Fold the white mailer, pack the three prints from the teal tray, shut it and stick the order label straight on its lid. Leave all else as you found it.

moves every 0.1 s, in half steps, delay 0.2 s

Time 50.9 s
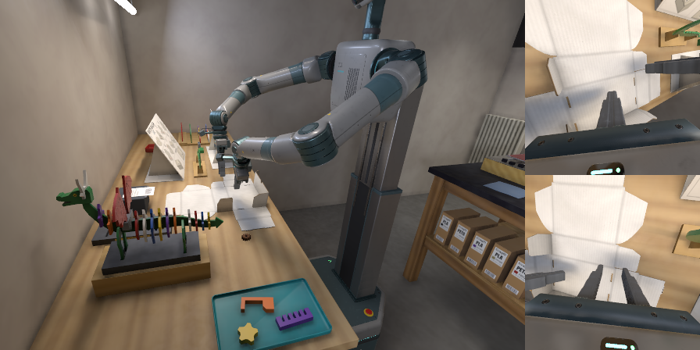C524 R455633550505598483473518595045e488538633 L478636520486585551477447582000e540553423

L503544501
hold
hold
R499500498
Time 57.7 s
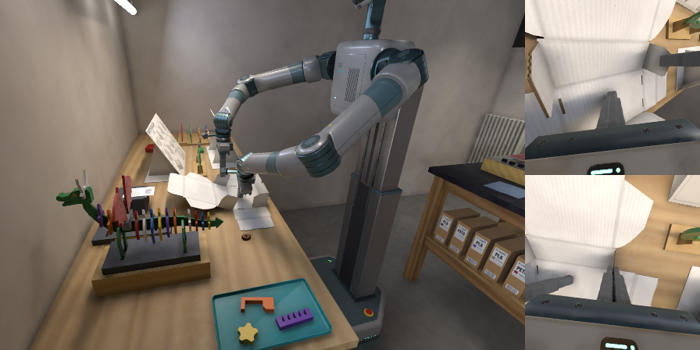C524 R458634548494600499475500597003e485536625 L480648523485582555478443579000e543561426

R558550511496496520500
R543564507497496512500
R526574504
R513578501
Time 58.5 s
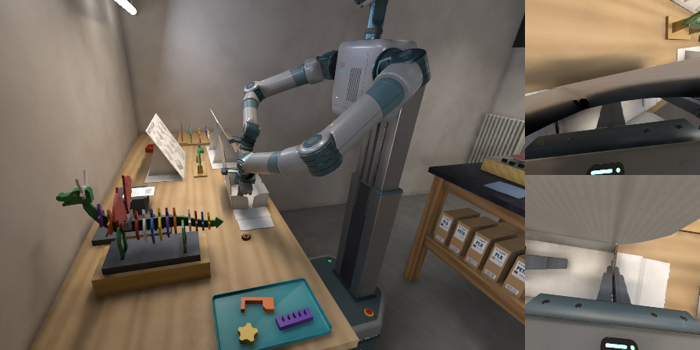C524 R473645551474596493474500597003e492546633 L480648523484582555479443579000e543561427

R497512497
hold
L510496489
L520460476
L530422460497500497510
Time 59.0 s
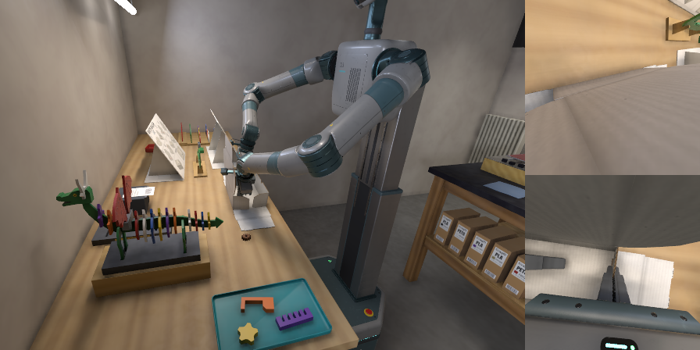C524 R472647551474596493474500597003e492547633 L480648522484582555478443579000e543561427

L533390452499500498507e512434429
L538386443e520428423
L546404431497502499500
L551428415496502500500
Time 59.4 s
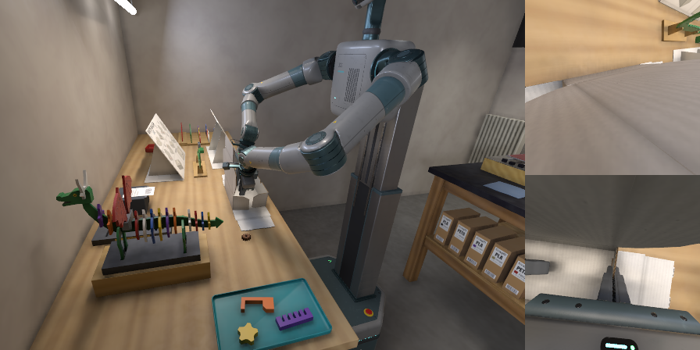C524 R471647550474596493474500596003e492547633 L483638517484583554477444580005e545556419

L556452400495502498500
R505508502498500496500 L558468390492502497500
R505508502493500494500 L559478388492502497500e568458427
R503508503489500494500 L559482388492502497500e570456431
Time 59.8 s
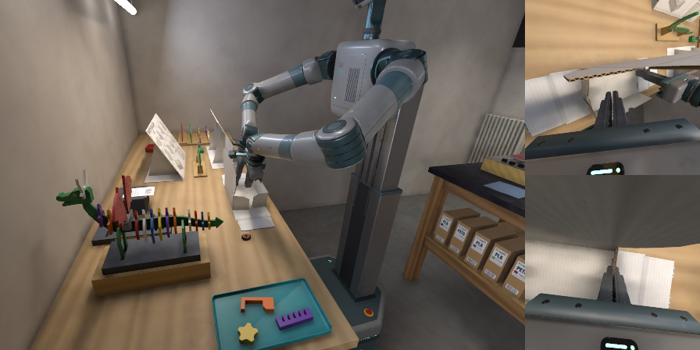C524 R471647550474596493474500596003e492547633 L491624504485584552478446581004e552545405

R503508503483500492500 L558486386492502497500
R503508503483500492500 L555496385489502496500
R503508503483500492500 L546510383487500495500
R503508503486500493500 L538526381487500495500
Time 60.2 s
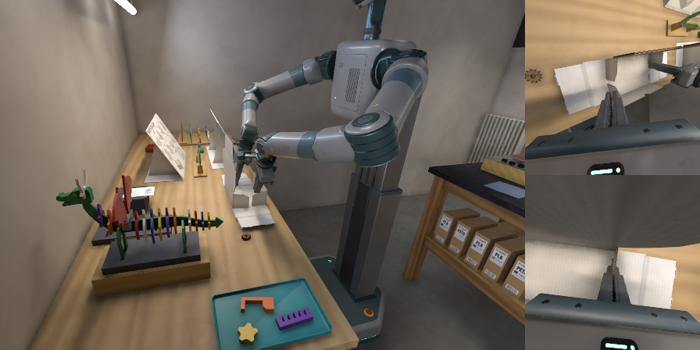C524 R471647551475596488474505596003e493547636 L501621485486586548478450583004e565538393

L534536381484500494500
L530550396485500496500e539492480
R504508500 L522570427488500497500
L510594465490500498500
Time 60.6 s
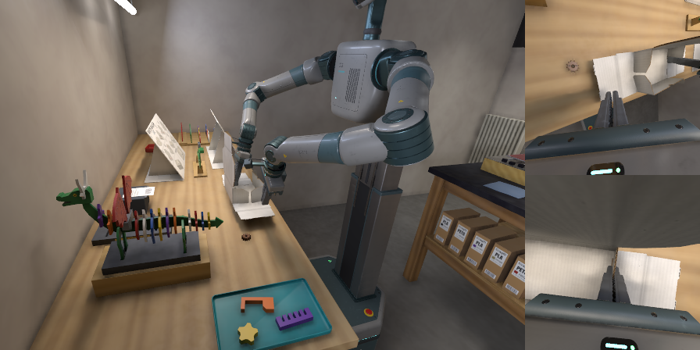C524 R471647551478595480474514596003e495546641 L508624465489590542477457587004e577535385

L500610504
L494598531
L490564546
L489520544
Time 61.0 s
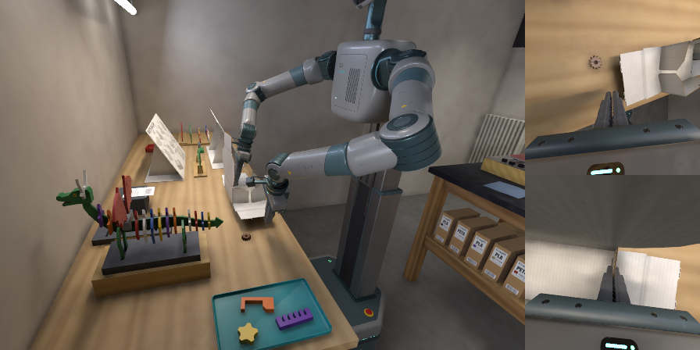C524 R471647551477595480474514596003e495547641 L510638456490593537476462589004e578539386

L490488535
L493456532498500501500e477480504
R504508500502500499500 L492426536495500498500
R504508500504500500500 L489410549490500498500
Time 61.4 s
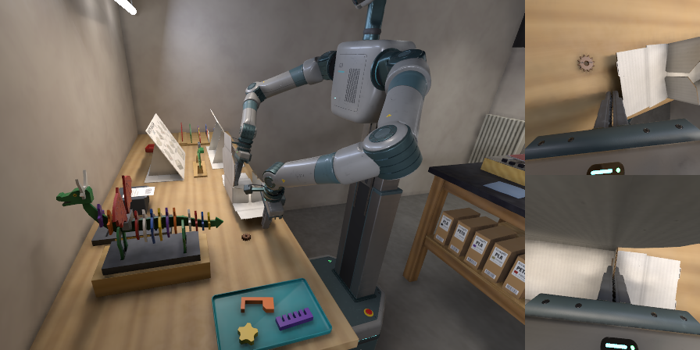C524 R471647551478595480474514596003e495547641 L508645463490593536476463590004e573544390

R506508499509498500500 L484416558488500497500
R504508500512498501500 L484432562485500496500
R504510500515498504500 L483446565482500495500
R504510500516498506500 L484456567480500496506
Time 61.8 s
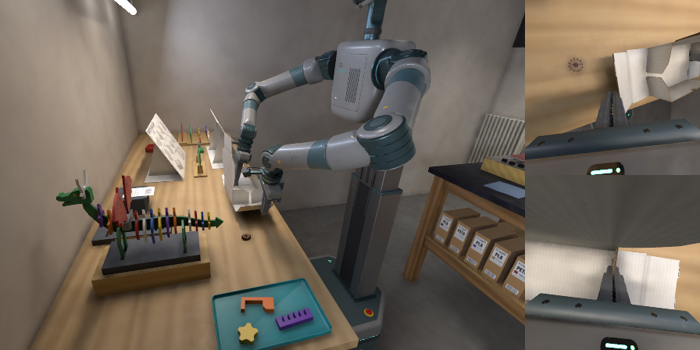C524 R471647551477596483475511596003e494546639 L507633469491594532475467591003e568539391

R504510500514498507500 L484462567480500494500e411482560
R505512502511498506500 L483468569478500495515e407484571
L483472574478500495500e405484581
L482482576478500495510e405490591
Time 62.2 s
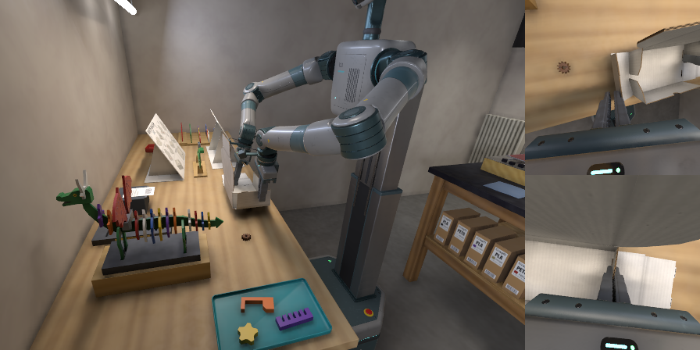C524 R471647550476597490474504597003e492546635 L504626480494597521475478594009e555536399

L482494576477500493500
L484510571480500494511
L486524566482500495500
L488536551488500497510
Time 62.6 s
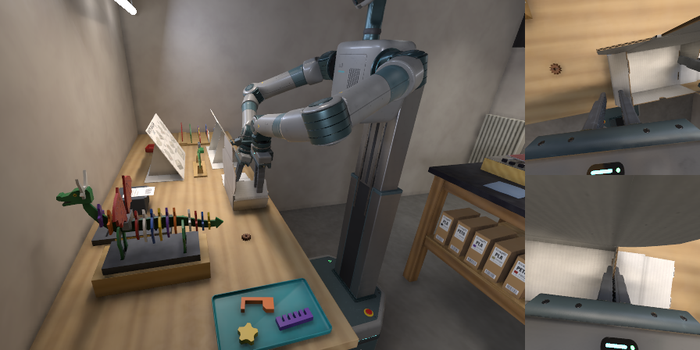C524 R471647550473596493474500596003e492548633 L500622492497600509474491596029e539534413

L494544536
L498550521496502502500
L501554513497502508500
L501558508497502512500
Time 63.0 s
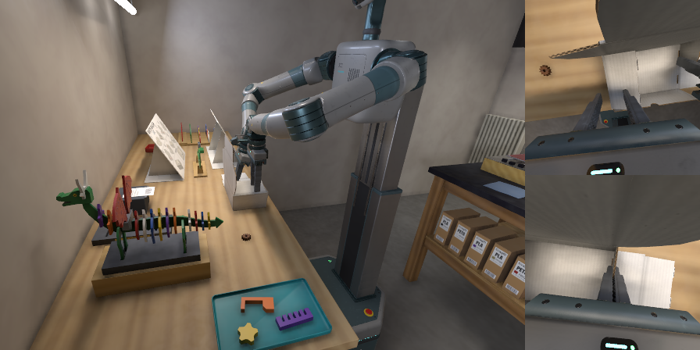C524 R471647551473596492473500596003e492548633 L498627502500600500474500596050e530537426

L503562501497500517500e509536511
L504562494497500517500
L505558487496500515500
L507548481496500511495
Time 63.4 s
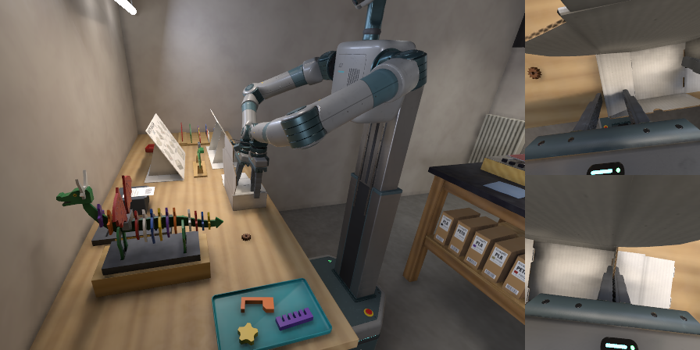C524 R471647551473596493473500596003e492548633 L497636503494600498474500597050e531543429

L505534478
L506520480499500503485
L504510485
L507504486498500501487
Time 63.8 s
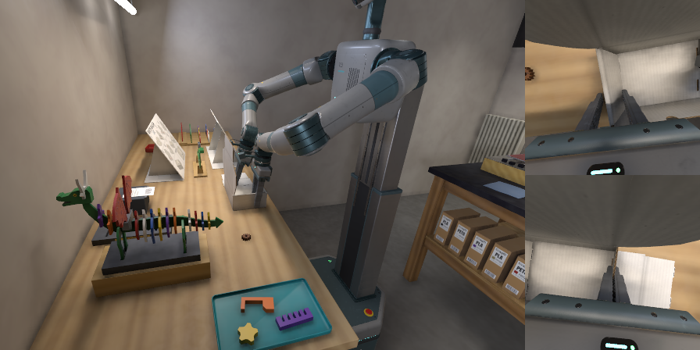C524 R471647551473596492473500596003e492547633 L498644501487599496474500597046e533548429

L506500489
L506498489497500499490
L507496490497500497490
L506496493497500497490
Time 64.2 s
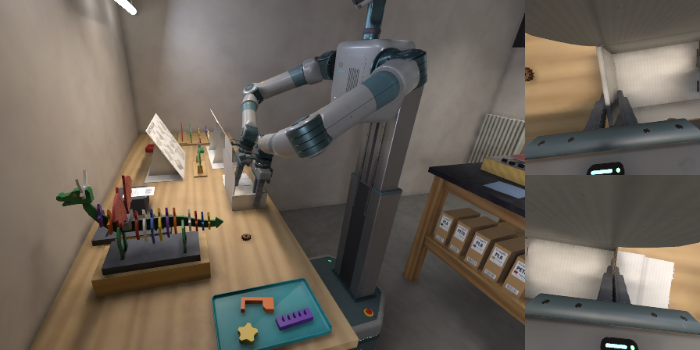C524 R472647550474596492473500596003e492547633 L498645501486599498474498597024e535548427

R502506504501502497500 L505496496495500498491
L503498497497500499492
L504498498497502499493
hold
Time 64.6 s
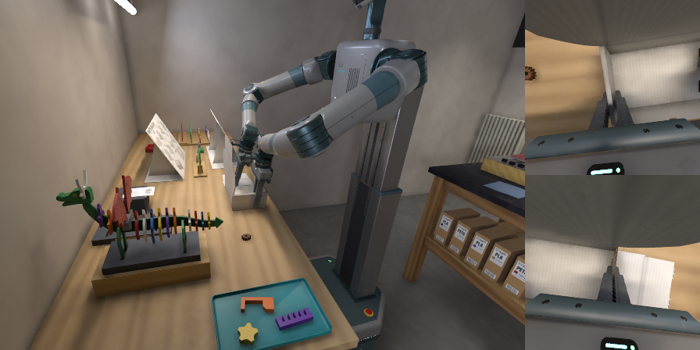C524 R472647550474596492473500596003e492547633 L498644500486599498474499596015e535548427

hold
hold
hold
hold
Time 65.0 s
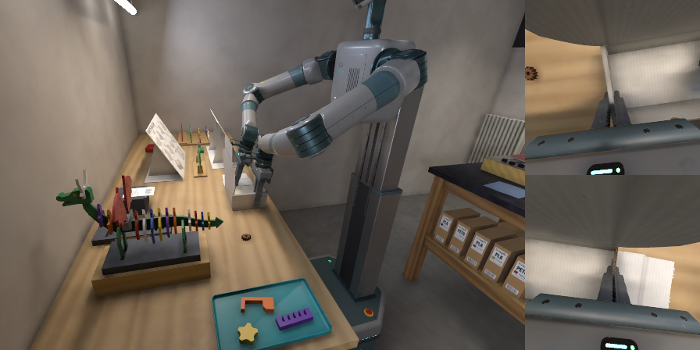C524 R471647550474596493473500596003e492547633 L498644499487599497474500597009e535548427

L502498504500500500500
hold
hold
hold
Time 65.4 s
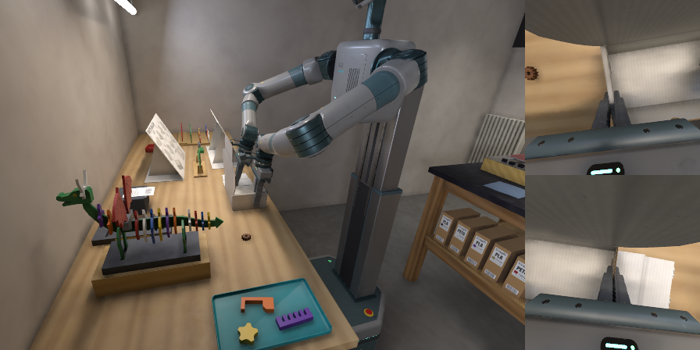C524 R471647550474596493473500596003e492547633 L499644499487599496474500597009e534548427

R503508503501500497526 L499498503500502500497
hold
hold
hold
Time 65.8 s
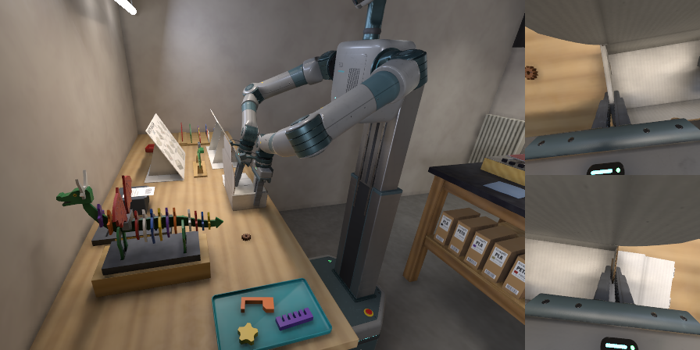C524 R472648551474596493473500596024e492547633 L498644500487599496474500597009e534548427

R501496502
R503460501
R503416501
R502380495
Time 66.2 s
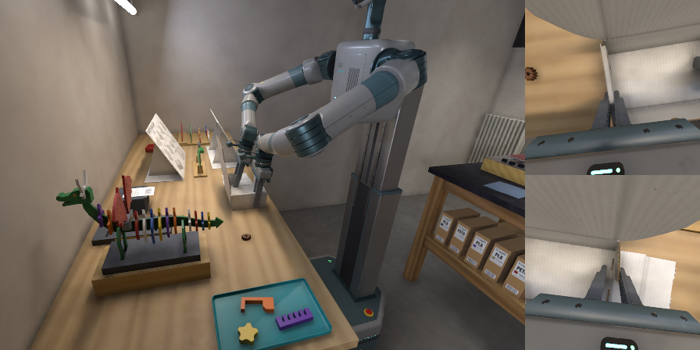C524 R472648551475597493473500596028e492547633 L498644500487599496474500597009e534548428

R505374487499500498495
R511406456493498490500
R512442424484498479500e478470471
R514470401478496471500
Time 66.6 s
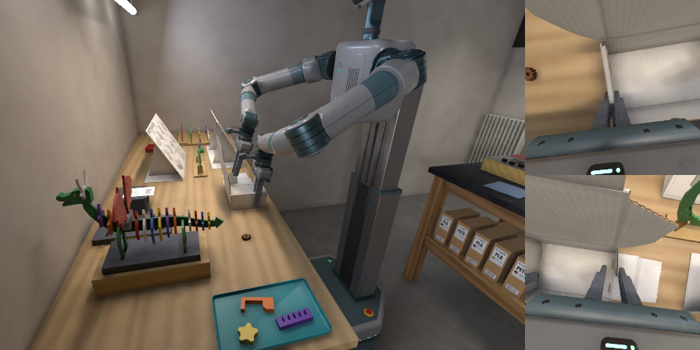C524 R472630550475597492473501596029e490539635 L498644500487599496474500597009e534548428

R514478390474496468500
R518480389474496466495
R517482387472496467500
R519486386472496471495
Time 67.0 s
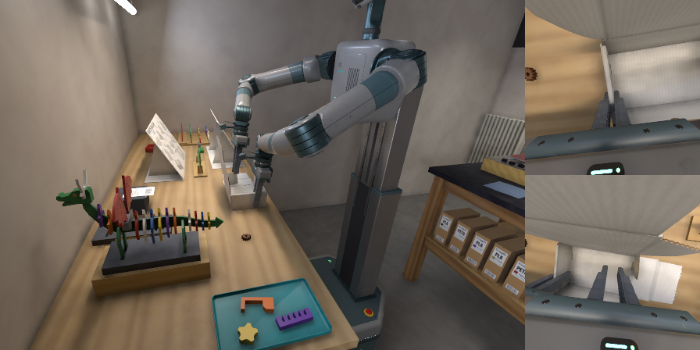C524 R474624534491598481473517595019e486536630 L498644500487599496474500597009e534548428

R520494385470496476500
R524504384468498482496
R525516385466498487500
R524534397470500492497
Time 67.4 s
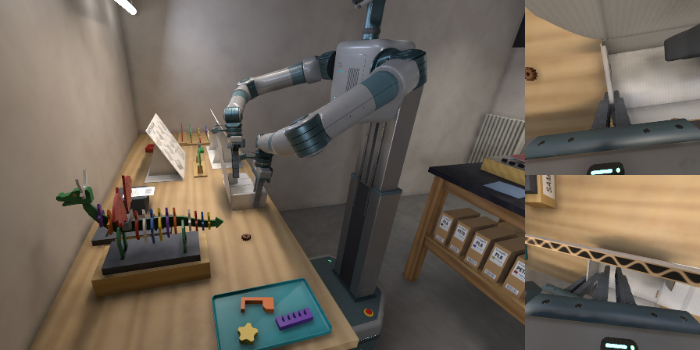C524 R477622515508593465475536590009e485539621 L498644500487599496474500597009e534548428

R520552414476500496500
R515552445486500498497 L501504497
R509544472 L498510496500498500500
R506530489 L498514496
